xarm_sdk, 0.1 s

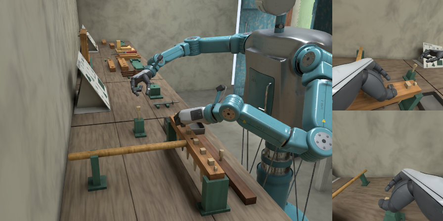R 637 -141 186, 0 83 -56, 100 0 -1, 15, tips 16 25 124, 15 67 125, 7 43 74. L 531 134 157, -1 -81 -59, -100 1 0, 17, tips 15 -25 124, 16 -69 125, 6 -44 74. Base. Camera 844 1089 594, -23 -90 -37, -97 25 0
right.set_servo_cartesian([637.3, -141.0, 185.8, -179.2, -56.3, 89.3])
right.set_gripper_position(135)
right.move_thumb(15.5, 25.0, 123.7)
right.move_index(15.3, 67.2, 124.6)
right.move_middle(6.7, 43.2, 73.8)
left.set_servo_cartesian([530.9, 134.3, 157.3, 179.5, -53.9, -90.0])
left.set_gripper_position(148)
left.move_thumb(15.3, -24.6, 124.4)
left.move_index(15.7, -68.7, 125.5)
left.move_middle(6.4, -44.0, 73.9)
base.move(0.0, 0.0, 0.0)

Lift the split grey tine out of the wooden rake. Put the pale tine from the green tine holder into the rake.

right.set_servo_cartesian([657.4, -141.8, 167.8, -179.6, -56.2, 89.5])
right.set_gripper_position(159)
right.move_thumb(14.8, 23.6, 124.7)
right.move_index(15.3, 69.6, 125.7)
right.move_middle(6.8, 43.3, 74.0)
left.set_servo_cartesian([530.0, 133.7, 152.3, 179.5, -54.0, -90.0])
left.set_gripper_position(149)
left.move_thumb(15.5, -24.6, 124.4)
left.move_index(15.6, -69.0, 125.5)
left.move_middle(6.4, -44.0, 74.4)
base.move(-0.1, 0.2, 0.0)
